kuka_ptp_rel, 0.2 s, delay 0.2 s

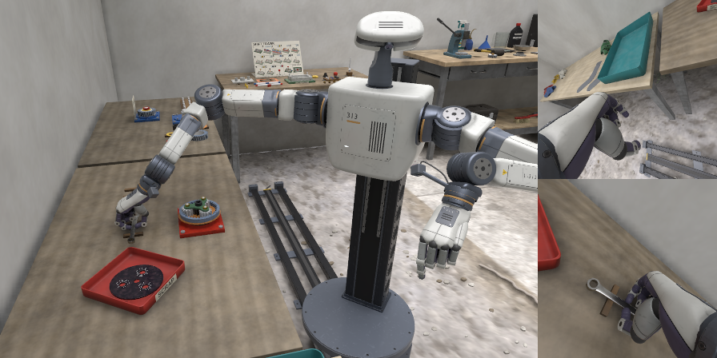R joints 94 73 -121 83 -127 49 -101, 557 -593 4, 1 -2 -100, 68 -73 2, 3, tips 17 31 106, 19 55 108, 7 44 64, -10 42 57, -22 41 53. L joints 63 71 -55 126 64 -74 43, 496 275 163, 0 0 -100, -99 17 0, 32, tips 15 -14 124, 15 -79 126, 6 -43 74, -9 -40 66, -21 -39 60. Torso joints 617. Base. Camera 1263 345 705, -77 -47 -44, -52 86 -1

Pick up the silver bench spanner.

R: PTP_REL {A1 0.01, A2 0.03, A3 0.01, A4 0.06, A5 -0.04, A6 0.03, A7 0.02}
R: GRIP(17.6)
R: SET_thumb({thumb_x -0.1, thumb_y -0.3, thumb_z -0.6})
R: SET_index({index_x -0.1, index_y 4.9, index_z -0.5})
R: SET_middle({middle_x 0.0, middle_y -0.1, middle_z 5.2})
R: SET_ring({ring_x 0.0, ring_y -1.6, ring_z 3.9})
R: SET_little({little_x -0.2, little_y 0.0, little_z 1.5})
L: GRIP(32.1)
